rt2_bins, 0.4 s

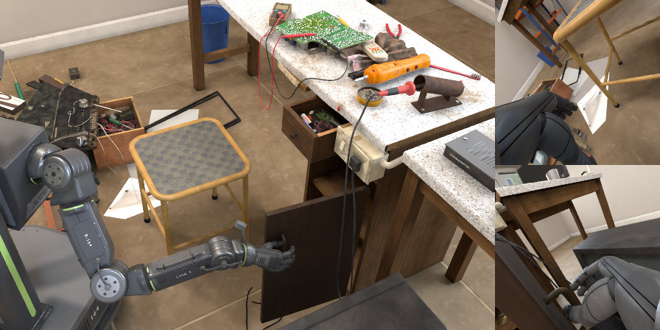R 213 -760 471, 86 -32 -40, -35 -94 0, 22, tips 13 22 104, 18 56 106, 3 57 105, -10 57 102, -23 59 92. L 346 -33 337, 0 0 -100, -100 0 0, 81, tips 13 10 103, 18 -89 104, 3 -90 105, -11 -90 102, -24 -88 86. Camera -716 -930 1627, 71 22 -67, 30 -95 1

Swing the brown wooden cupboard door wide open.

0 133 133 128 128 128 122 185 128 128 128 128 128 128 128 128 128 128 128 128 128 128 128 128 128 128 128 128 128 0 128 128 128 128 128 128 128 128 128 128 128 128 128 128 128
